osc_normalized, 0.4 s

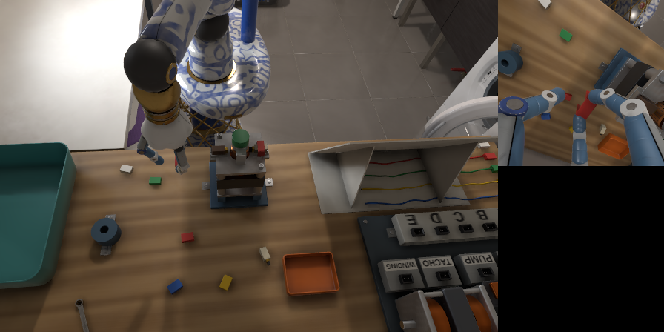R 499 -152 200, 0 0 -100, 14 99 0, 33, tips 0 -31 147, 19 9 148, -20 9 149. Camera 891 -121 789, -50 17 -85, 24 97 6

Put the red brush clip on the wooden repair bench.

[0.009, -0.048, -0.349, 0.000, 0.000, 0.000, 0.73, 0.000, 0.000, 0.000, 0.000, 0.000, 0.000, 0.000, 0.000, 0.000]
